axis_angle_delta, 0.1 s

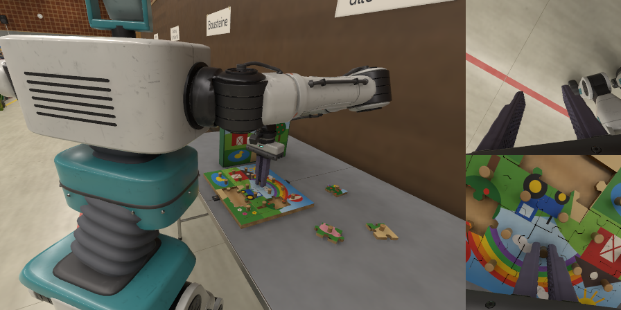R 412 -234 28, 1 1 -100, 43 90 1, 12. L 313 354 128, 0 0 -100, -12 -99 0, 58. Base. Camera -330 -347 458, 88 27 -40, 31 -95 4

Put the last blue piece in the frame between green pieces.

right position: -0.1 -0.3 -0.4; rotation: -0.93 0.37 -0.03 0.1; gripper: 0.0
left position: 0.0 0.0 0.0
base: 0.0 0.0 0.0
